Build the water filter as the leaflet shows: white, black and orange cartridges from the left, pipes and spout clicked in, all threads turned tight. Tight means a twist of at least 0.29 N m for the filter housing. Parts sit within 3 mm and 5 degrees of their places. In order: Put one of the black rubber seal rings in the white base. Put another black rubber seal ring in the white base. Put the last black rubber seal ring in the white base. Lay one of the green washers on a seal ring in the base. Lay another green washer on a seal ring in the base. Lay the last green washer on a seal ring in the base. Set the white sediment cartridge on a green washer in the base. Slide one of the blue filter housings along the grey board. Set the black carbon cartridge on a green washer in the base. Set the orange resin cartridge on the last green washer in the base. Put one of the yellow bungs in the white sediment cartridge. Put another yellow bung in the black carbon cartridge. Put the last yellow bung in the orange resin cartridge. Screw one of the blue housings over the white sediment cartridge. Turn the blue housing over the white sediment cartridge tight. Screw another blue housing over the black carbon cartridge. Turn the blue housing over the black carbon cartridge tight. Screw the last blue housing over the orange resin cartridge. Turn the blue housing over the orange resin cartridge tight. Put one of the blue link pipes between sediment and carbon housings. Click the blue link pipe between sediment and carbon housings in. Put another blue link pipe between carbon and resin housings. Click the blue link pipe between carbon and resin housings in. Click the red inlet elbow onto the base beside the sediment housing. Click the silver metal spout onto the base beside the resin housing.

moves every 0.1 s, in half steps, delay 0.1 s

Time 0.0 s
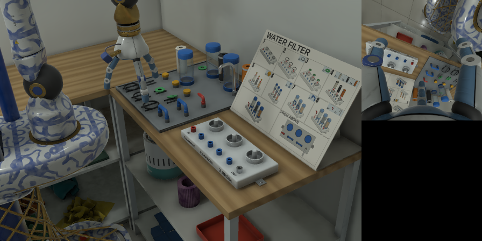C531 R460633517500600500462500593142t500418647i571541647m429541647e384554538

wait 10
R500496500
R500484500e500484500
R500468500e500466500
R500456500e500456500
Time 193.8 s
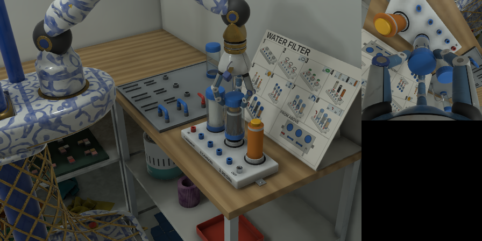C531 R529650522500600500434500576053t500466646i530518647m469518647e459553543

R500516500501508501500
R500510500500544500500
R499504499500582500500
R497502500500600500500
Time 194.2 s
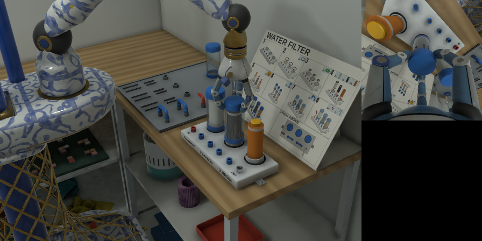C531 R529654522500600501445499584053t500467646i530518647m470518647e460554543

R499502499499604501500
R500502500499604501500
R500502500499604501500
R499502499500604500500
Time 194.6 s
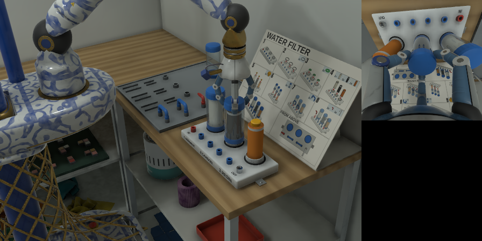C531 R529654522500600500518500598053t500467646i530518647m470518647e462555548

R499502499500604500500
R500502500499604501500e511510533
R500502500499604501500
R500502500500604500500
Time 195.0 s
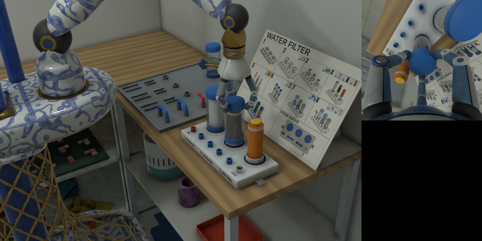C531 R529654522501600500581500558053t500467646i530518647m470518647e463556554

R499502499500604500500
R499502499500604500500
R500502500500604500500e511518530
R500504500500604500500
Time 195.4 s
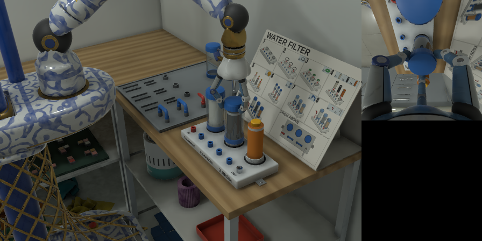C531 R529654522501600500599499484053t500467646i530517647m470518646e465558560

R501504499499604501500
R500502497500604500500
R500504497500604500500
R499504499500604500500
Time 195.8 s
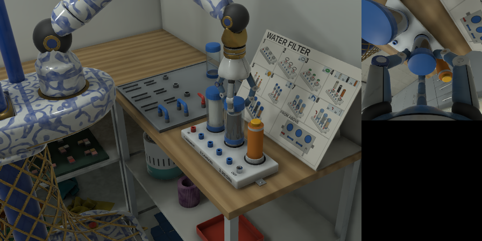C531 R529654522501600500560499420053t500466646i530517647m470518646e467561565

R500504497500604500500
R500504497500604500500e513524526
R500504497500604500500
R500504497499602501500
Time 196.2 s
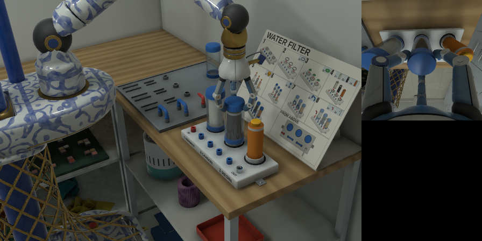C531 R529654522501600500486500401053t500466646i530517646m470517646e469565570

R500504497500604500500
R500504497500604500500i479491492
R499504496500604500500
R499504496499604501500e510528518
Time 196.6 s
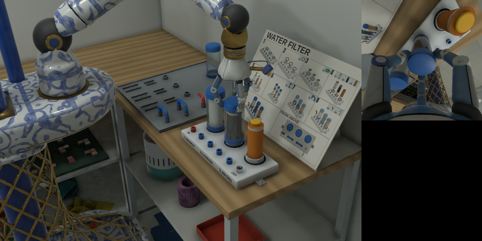C531 R529654522501600500421501439053t500466646i530517646m469517646e471569574

R499504496499598501500
R499504496500560500500
R499504496500522500500
hold
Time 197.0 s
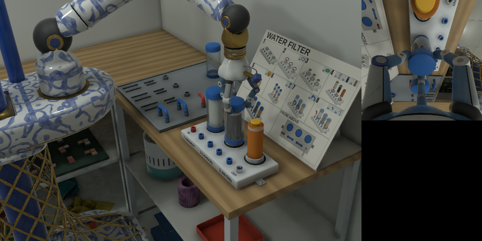C531 R529654522501600500400501498053t500466646i529518646m469517646e472574577

Ri482489493m522491493
Rt500512497i486492495m517493495
R500504497500496500500t500504499i495497499m506497499
R500504497500492500500t500499500i500501500m499500500
R497504497499490501500i501500500m499500500
